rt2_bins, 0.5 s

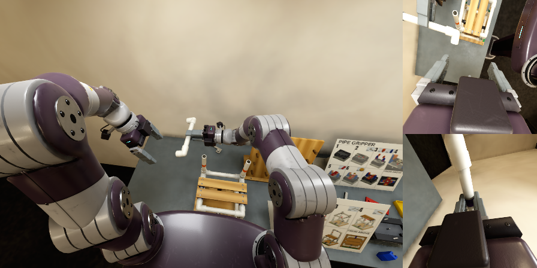R 479 128 394, 5 99 -15, 1 15 99, 20. L 319 216 506, 2 -41 -91, -100 -7 1, 94. Base. Camera 18 11 991, 62 8 -78, 13 -99 0

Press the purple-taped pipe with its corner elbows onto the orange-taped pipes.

0 135 107 135 111 127 80 255 128 128 128 128 128 128 0 128 128 128
